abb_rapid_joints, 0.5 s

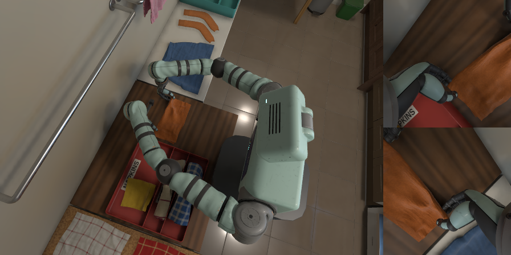R joints 62 45 -40 76 119 -134 84, 515 -244 41, -73 0 -69, 69 0 -73, 25, tips 13 20 104, 18 58 105, 4 57 105. L joints 90 7 -63 38 115 -112 84, 532 -49 42, -71 0 -70, -70 0 71, 24, tips 13 -21 104, 18 -58 105, 3 -58 105. Torso joints 202. Base. Camera 315 278 1024, 4 -38 -92, -95 -31 8
T_ROB_R: MoveAbsJ [62.0,45.2,-39.6,76.2,118.7,-133.9,83.8], vmax, fine, tool0;
T_ROB_R: g_MoveTo 24.5;
T_ROB_R: Set_thumb [12.9,20.4,104.0];
T_ROB_R: Set_index [18.0,57.7,105.1];
T_ROB_R: Set_middle [3.5,57.4,104.9];
T_ROB_L: MoveAbsJ [89.5,6.8,-63.0,37.9,115.0,-112.2,83.6], vmax, fine, tool0;
T_ROB_L: g_MoveTo 24.1;
T_ROB_L: Set_thumb [12.7,-21.0,104.0];
T_ROB_L: Set_index [17.6,-57.7,105.2];
T_ROB_L: Set_middle [3.3,-57.6,105.0];
Set_torso [202.5];
Set_base [0.0,0.0,0.0];

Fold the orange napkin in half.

T_ROB_R: MoveAbsJ [57.9,47.6,-31.5,88.8,108.1,-129.4,79.3], vmax, fine, tool0;
T_ROB_R: g_MoveTo 48.1;
T_ROB_R: Set_thumb [12.9,9.3,104.0];
T_ROB_R: Set_index [18.0,70.1,105.2];
T_ROB_R: Set_middle [3.5,69.8,105.0];
T_ROB_L: MoveAbsJ [88.9,18.1,-64.9,62.9,107.2,-107.7,91.8], vmax, fine, tool0;
T_ROB_L: g_MoveTo 23.9;
T_ROB_L: Set_thumb [12.3,-20.3,104.3];
T_ROB_L: Set_index [17.7,-57.7,105.0];
T_ROB_L: Set_middle [3.2,-58.2,105.2];
Set_torso [201.2];
Set_base [0.2,0.0,0.0];
